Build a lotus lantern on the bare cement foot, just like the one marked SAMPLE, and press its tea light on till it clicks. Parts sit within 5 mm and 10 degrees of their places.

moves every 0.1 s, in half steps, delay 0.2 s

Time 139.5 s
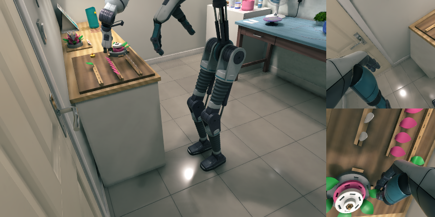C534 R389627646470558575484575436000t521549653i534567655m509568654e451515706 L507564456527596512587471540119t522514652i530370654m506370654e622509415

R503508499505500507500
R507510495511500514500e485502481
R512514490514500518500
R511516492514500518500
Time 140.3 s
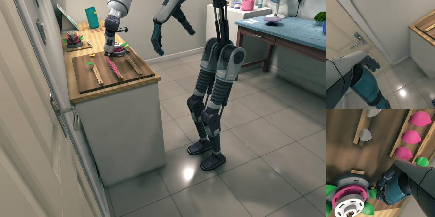C534 R390631645463546581474578444000t521549653i534566655m509568654e446517700 L506564455527596512587471540119t522514652i530370654m506370654e622509415

hold
R500500500
hold
hold
hold
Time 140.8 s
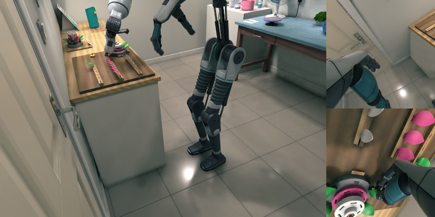C534 R391631645463544581473579445000t521549653i534566655m509568654e446517700 L507564456527596512587471540119t522514652i530370654m506370654e622509416

R502500501
hold
hold
hold
Rt500503499i499498499m500499499
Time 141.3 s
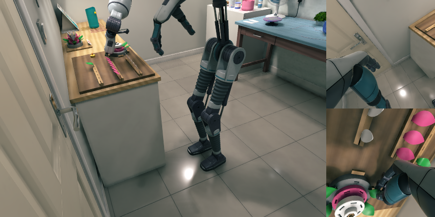C534 R391631645463544581473579445000t521549653i534566655m509568654e446517700 L507564455527596512587471540119t522514652i530370654m506370654e622509416

Rt501500500i500500501m500500501
Rt500499500i500501500m500501500
Rm500501500
Rt500499500i500502500
Rt500499500i500502500m500502500
